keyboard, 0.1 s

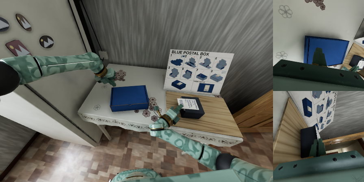R 267 504 313, 77 1 64, 1 -100 0, 3. L -148 448 449, 33 93 18, 94 -33 0, 0. Base. Head -6 49. Camera 1336, 0 75 66, 100 0 0

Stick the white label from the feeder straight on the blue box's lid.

R> x3
